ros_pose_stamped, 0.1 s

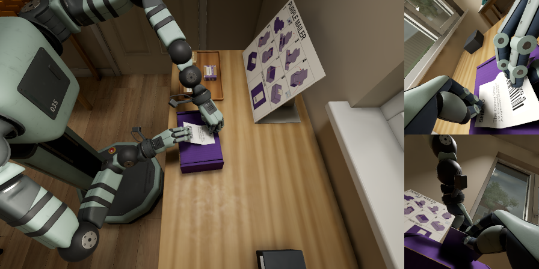R 473 -36 892, 78 47 -41, 51 -11 85, 0, tips 13 38 104, 18 45 105, 4 48 104, -10 44 101. L 563 -19 867, 9 -11 -99, -65 75 -14, 0, tips 11 -35 103, 19 -39 105, 4 -41 105, -11 -42 102. Base. Camera 526 -365 1476, 0 48 -88, 100 -1 0
right_pose: {position: {x: 0.4728, y: -0.0357, z: 0.8917}, orientation: {x: 0.542, y: 0.642, z: 0.513, w: 0.178}}
right_gripper: {position: 0.0000}
right_thumb: {thumb_x: 0.0130, thumb_y: 0.0377, thumb_z: 0.1037}
right_index: {index_x: 0.0179, index_y: 0.0448, index_z: 0.1052}
right_middle: {middle_x: 0.0035, middle_y: 0.0478, middle_z: 0.1043}
right_ring: {ring_x: -0.0104, ring_y: 0.0437, ring_z: 0.1008}
left_pose: {position: {x: 0.5631, y: -0.0187, z: 0.8670}, orientation: {x: -0.348, y: 0.935, z: -0.068, w: 0.024}}
left_gripper: {position: 0.0000}
left_thumb: {thumb_x: 0.0110, thumb_y: -0.0354, thumb_z: 0.1025}
left_index: {index_x: 0.0186, index_y: -0.0394, index_z: 0.1046}
left_middle: {middle_x: 0.0037, middle_y: -0.0409, middle_z: 0.1048}
left_ring: {ring_x: -0.0108, ring_y: -0.0418, ring_z: 0.1022}
base: {forward: 0.0000, left: 0.0000, turn_left: 0.000}

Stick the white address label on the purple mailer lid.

right_pose: {position: {x: 0.4727, y: -0.0359, z: 0.8922}, orientation: {x: 0.542, y: 0.641, z: 0.513, w: 0.177}}
right_gripper: {position: 0.0002}
right_thumb: {thumb_x: 0.0160, thumb_y: 0.0567, thumb_z: 0.0937}
right_index: {index_x: 0.0159, index_y: 0.0288, index_z: 0.0972}
right_middle: {middle_x: 0.0035, middle_y: 0.0428, middle_z: 0.1023}
right_ring: {ring_x: -0.0104, ring_y: 0.0434, ring_z: 0.1006}
left_pose: {position: {x: 0.5633, y: -0.0181, z: 0.8593}, orientation: {x: -0.348, y: 0.935, z: -0.065, w: 0.022}}
left_thumb: {thumb_x: 0.0159, thumb_y: -0.0694, thumb_z: 0.0795}
left_index: {index_x: 0.0156, index_y: -0.0204, index_z: 0.0926}
left_middle: {middle_x: 0.0047, middle_y: -0.0299, middle_z: 0.0978}
left_ring: {ring_x: -0.0108, ring_y: -0.0417, ring_z: 0.1022}
base: {forward: 0.0001, left: 0.0000, turn_left: 0.000}
